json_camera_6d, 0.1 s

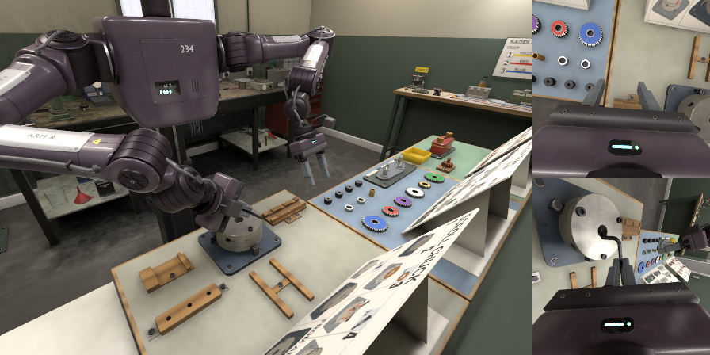R -50 78 603, 46 28 84, 39 -92 9, 5. L 154 0 755, 31 94 14, -73 33 -60, 60. Base. Camera 1375, 1 -87 -49
{"right": {"position": [-0.050, 0.078, 0.603], "rotation": [-0.794, -0.289, 0.535, 0.393, -0.915, 0.089], "gripper": 0.005}, "left": {"position": [0.154, 0.000, 0.755], "rotation": [0.609, -0.083, -0.789, -0.729, 0.335, -0.597], "gripper": 0.060}, "base": [0.000, 0.000, 0.000]}

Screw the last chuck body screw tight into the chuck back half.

{"right": {"position": [-0.074, 0.069, 0.620], "rotation": [-0.867, -0.251, 0.430, 0.371, -0.901, 0.223], "gripper": 0.000}, "left": {"position": [0.154, 0.000, 0.755], "rotation": [0.609, -0.083, -0.789, -0.729, 0.334, -0.598], "gripper": 0.060}, "base": [0.000, 0.000, 0.000]}
